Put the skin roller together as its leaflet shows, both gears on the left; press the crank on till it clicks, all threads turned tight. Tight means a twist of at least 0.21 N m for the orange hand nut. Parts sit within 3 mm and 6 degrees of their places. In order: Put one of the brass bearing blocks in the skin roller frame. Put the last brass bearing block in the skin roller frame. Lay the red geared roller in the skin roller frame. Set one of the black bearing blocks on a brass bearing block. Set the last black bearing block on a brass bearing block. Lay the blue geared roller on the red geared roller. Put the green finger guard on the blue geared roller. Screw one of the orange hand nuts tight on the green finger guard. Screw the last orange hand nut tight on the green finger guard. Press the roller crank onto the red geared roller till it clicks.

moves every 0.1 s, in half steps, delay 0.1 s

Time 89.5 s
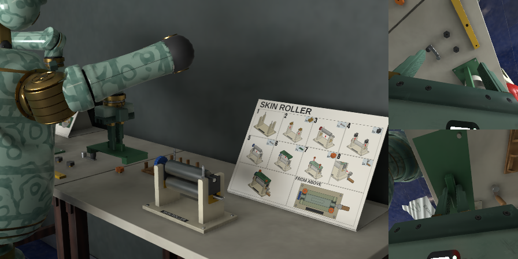C513 R446594618501600501569499572014e490524567 L382578691500600500400500500110e309524695

R575426434
R580446417499504498500
R575464405
R573478399
R572488398
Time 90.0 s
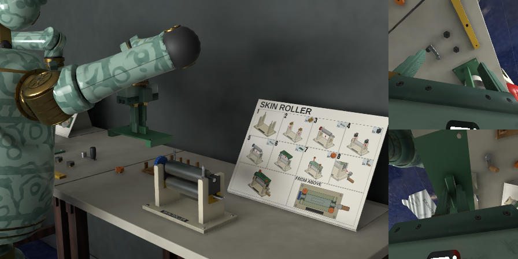C513 R465579598501600501571499571014e494517536 L382578691500600500400500500110e309524695

R566496402
R554502414
R541506435
R528508458
R514504479
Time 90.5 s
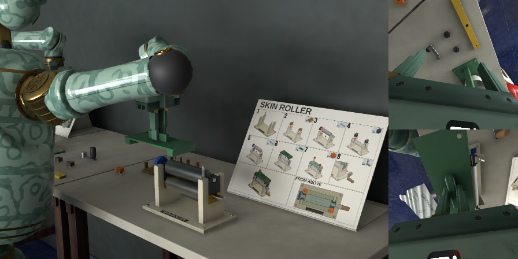C513 R479580576500600501571499571014e490527506 L382578691500600500400500500110e309524695

R504500492
hold
hold
R520498502
R542498505
R560498509501502502500e501496504
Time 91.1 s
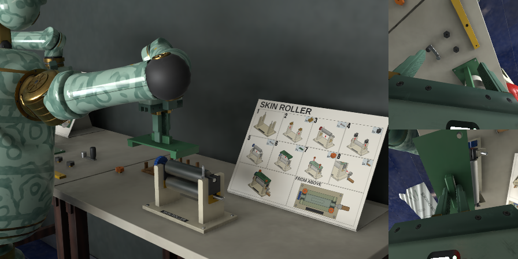C513 R482580575501600500571499571014e489529503 L382578691500600500400500500110e309524695

R569498510e502492509
R559506507
R541516506
R520520502
R506520501
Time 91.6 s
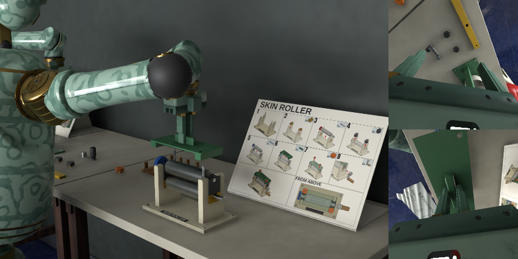C513 R497582577499600501572500570014e490529505 L382578691500600500400500500110e309524695

R499518498
R497516500
hold
hold
hold
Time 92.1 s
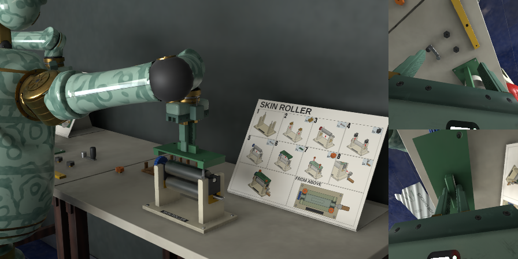C513 R497587577500600501571500570014e490531505 L382578691500600500400500500110e309524695

hold
R499516498
R499534498
R499536498
R499526498
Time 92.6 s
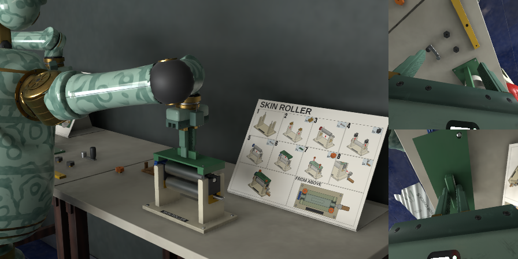C513 R498592577500600501571500570014e491532505 L382578691500600500400500500110e309524695

R497512500
hold
hold
hold
R500502500500500500516
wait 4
